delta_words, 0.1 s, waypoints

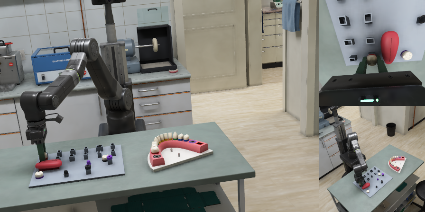R -508 643 1524, 0 100 0, 14 0 -99, 28. Base. Camera 1567, -3 30 95, 100 8 0

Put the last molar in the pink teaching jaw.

R up 1 tipaway 0 close 9 B500500500
